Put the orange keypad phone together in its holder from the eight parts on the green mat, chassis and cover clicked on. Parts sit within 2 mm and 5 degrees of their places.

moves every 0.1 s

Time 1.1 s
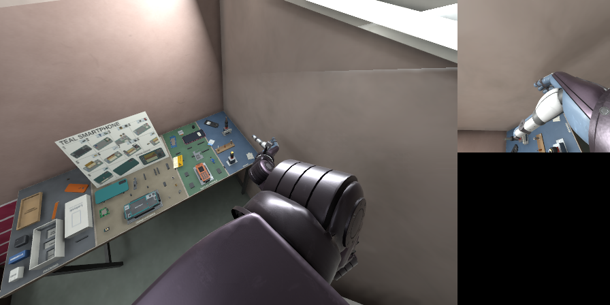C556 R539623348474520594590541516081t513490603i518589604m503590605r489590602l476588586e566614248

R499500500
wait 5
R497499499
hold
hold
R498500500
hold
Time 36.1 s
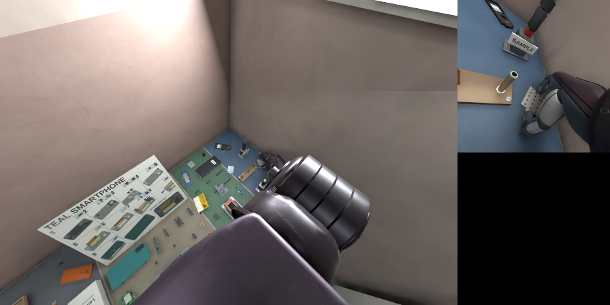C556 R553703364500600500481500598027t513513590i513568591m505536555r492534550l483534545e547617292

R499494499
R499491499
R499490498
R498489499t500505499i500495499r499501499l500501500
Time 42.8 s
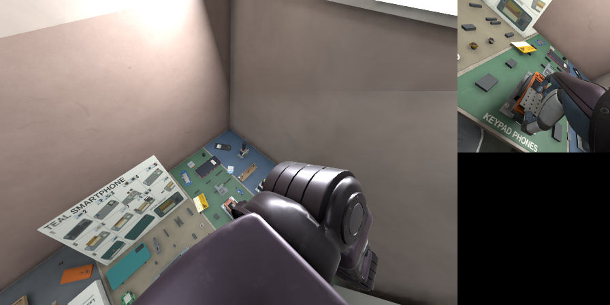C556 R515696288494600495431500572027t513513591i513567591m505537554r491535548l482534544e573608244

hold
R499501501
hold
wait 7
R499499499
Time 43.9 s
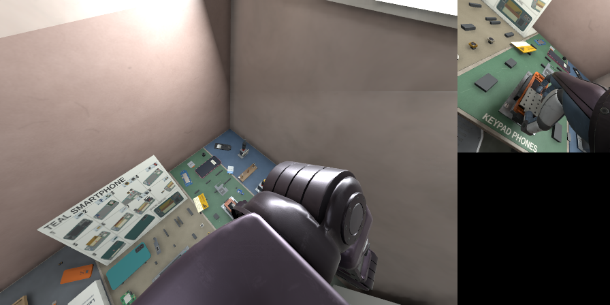C556 R515696289494600495431500572027t513513591i513567591m505537554r491535548l482534544e573608245

hold
R499501500
hold
hold
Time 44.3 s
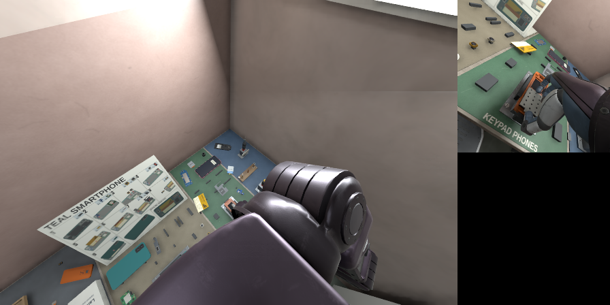C556 R515696289494600495431500572027t513513591i513567591m505537554r491535548l482534544e573608245

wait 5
Rt500502500i500497499
Rt500500501i500499500
Rt500498500i500502500
Rt500497501i500504502
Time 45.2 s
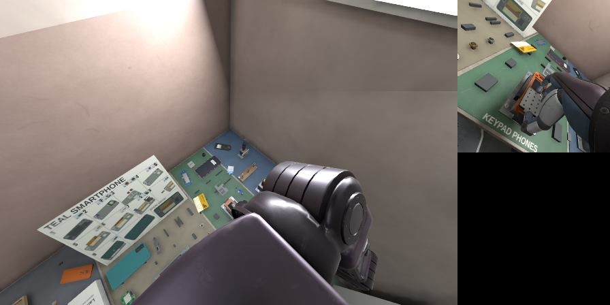C556 R515696289494600495431500572027t513512591i513567591m505537554r491535548l482534544e573608244

hold
Ri500502501
Rt500497501
hold
R499500499t500497501
R499499499
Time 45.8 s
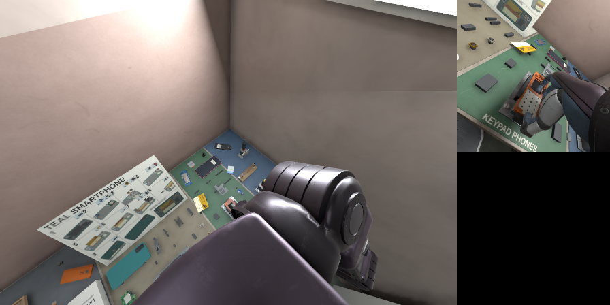C556 R515696289495600495431500572031t513510591i513571593m505537554r491535548l482534544e573608244

R499497500t500497501
R499494500
R499494500m500500502r500500501l500500501
Rm500500505r500498503l500499503
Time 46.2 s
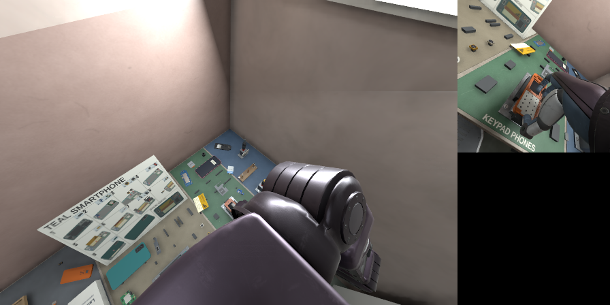C556 R515694289494600495431500572034t513508592i513571593m505537555r491535548l482535544e574607244

R499499500m500499506r500499505
Rm500500505
Rm500500503r500500504l501499503
Rm500500502r500500502
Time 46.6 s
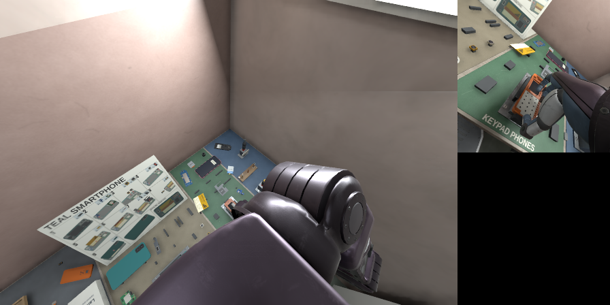C556 R515694289494600495431500572034t513508592i513571593m505537561r491534553l482533547e574607244

Rr500500502
Rl500500501
Rl500500501
R498498500
R498487500
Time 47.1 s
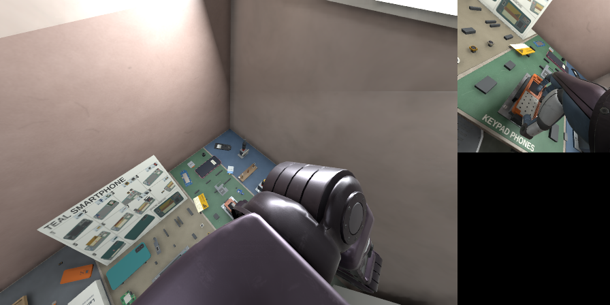C556 R515693289495600495431500572034t513508592i513571593m505537562r491534555l482533550e574607244

R499473500e514488499
R499458500e520481497
R499447500e522478495
R499444501e521477495
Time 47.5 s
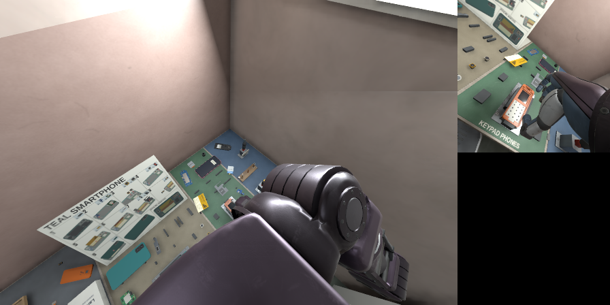C556 R515675289495600495431500572034t513508592i513571593m505537562r491534555l482533550e580600242

R499446501e519478498
R499457501e514482499
R498470499e509488499
R498484499e504494499
